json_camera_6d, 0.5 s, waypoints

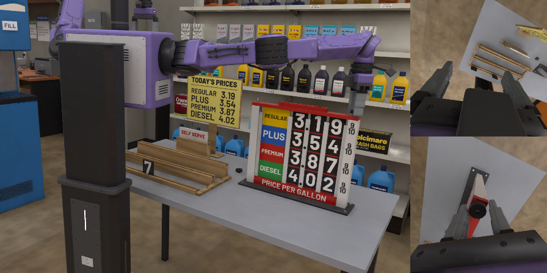R 493 -85 1191, -4 96 26, -5 26 -96, 39. L -285 -482 1727, -4 96 26, 93 13 -33, 94. Base. Camera 558, 4 -96 -26
{"right": {"position": [0.493, -0.085, 1.191], "rotation": [0.998, 0.054, -0.042, -0.055, 0.259, -0.964], "gripper": 0.039}, "left": {"position": [-0.285, -0.482, 1.727], "rotation": [0.356, -0.229, 0.906, 0.934, 0.130, -0.334], "gripper": 0.094}, "base": [0.000, 0.000, 0.000]}

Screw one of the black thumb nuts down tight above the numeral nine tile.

{"right": {"position": [0.493, -0.084, 1.191], "rotation": [0.342, 0.259, -0.903, -0.939, 0.056, -0.339], "gripper": 0.021}, "left": {"position": [-0.285, -0.482, 1.728], "rotation": [0.356, -0.229, 0.906, 0.934, 0.130, -0.334], "gripper": 0.094}, "base": [0.000, 0.000, 0.000]}
